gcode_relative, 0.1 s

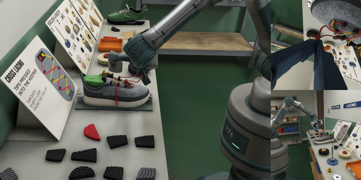R 517 -198 1012, -28 -71 -65, 94 -34 -4, 0. Base. Camera 849 650 1502, -29 -79 -54, -94 34 2

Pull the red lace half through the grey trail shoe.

G91 G1 X3.9 Y-9.2 Z8.0 A2.9 B-2.7 C-2.8 S0.3
